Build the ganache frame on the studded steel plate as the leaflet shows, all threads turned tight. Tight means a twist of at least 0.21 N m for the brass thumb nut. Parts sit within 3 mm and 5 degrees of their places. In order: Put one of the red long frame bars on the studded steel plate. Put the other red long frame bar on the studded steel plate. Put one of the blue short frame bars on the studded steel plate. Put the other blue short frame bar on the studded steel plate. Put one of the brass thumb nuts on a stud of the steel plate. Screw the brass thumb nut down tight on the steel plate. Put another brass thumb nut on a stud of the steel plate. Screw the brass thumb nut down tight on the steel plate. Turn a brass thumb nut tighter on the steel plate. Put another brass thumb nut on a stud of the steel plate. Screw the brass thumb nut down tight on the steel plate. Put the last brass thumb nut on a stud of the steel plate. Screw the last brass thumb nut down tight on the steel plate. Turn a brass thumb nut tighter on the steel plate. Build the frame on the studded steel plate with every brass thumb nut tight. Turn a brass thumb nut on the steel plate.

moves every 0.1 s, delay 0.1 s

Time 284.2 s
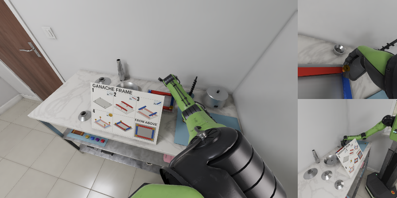C549 R548665411500600501572499569018t513529624i525562625m505562624r490542556e551610321 E462548

R501501499499501500500
hold
hold
R502502499499504501500
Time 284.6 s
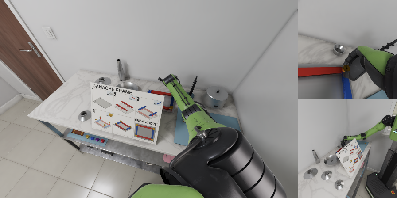C549 R548665411500600500572500569018t513529624i525562625m505562624r490543556e550610322 E462548

R502502499499507503500t508533486m500485494
R502502499499509503500
R502502499499509503500
R502501499499509503500
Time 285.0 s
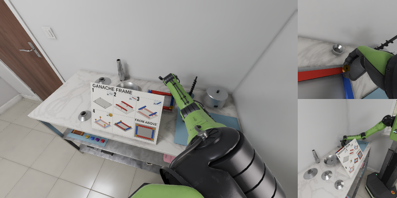C549 R548665412497600500578503562018t512529624i525561625m506562625r490543556e549609323 E462548

R502501499500509503500t510534486
hold
hold
R501501498499505502500t512534485
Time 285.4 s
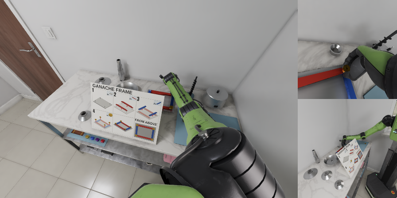C549 R549665412494600501583505556018t511528624i525561625m506562625r490543556e548608324 E462548

R501501498499508503500
R501501498499509503500
R501501498500510503500
R501501498500511503500t514534485i496482493
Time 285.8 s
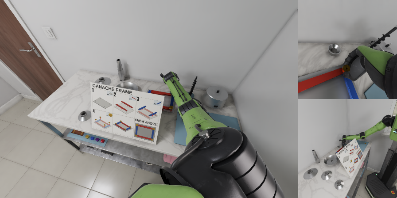C549 R548665411491600501588507548018t511529624i525561625m506562625r490543556e546607325 E462548

R501501498499510503500
R501501499499507502500
Ri495480492m500491496
R498500502
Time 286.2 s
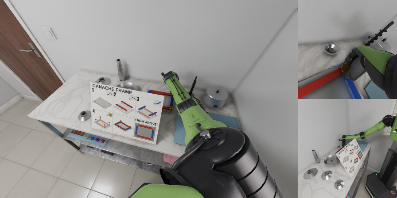C549 R549666411488599502592510538016t513529624i525562626m506558624r490543556e544606327 E462548

hold
R500501500500500500500
Rt513535484i497479491
R500500501
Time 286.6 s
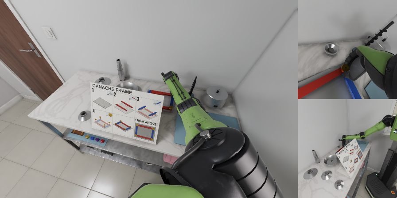C549 R549666411488599502592510538017t513529624i524563626m506558624r490543556e544606327 E462548

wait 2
Rt512533486m500493497
Rt506516496i497490497m500497499
Rt500499500i500501500m500501500
Rt500499500i500502500m500502500
Rt500498500i500503500m500503500
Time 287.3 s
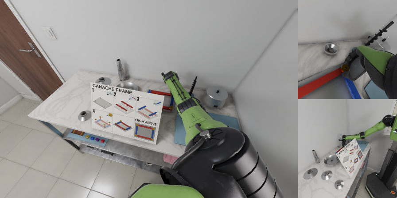C549 R549666411488599502592510538018t514528624i525563626m506558624r490543556e545606327 E462548

Rt501497500i500504500m500504500
Rt502493500i500508500m500511501r500499503
Ri499506500m500512501r500498506
Rt501497500m500508501r500498508
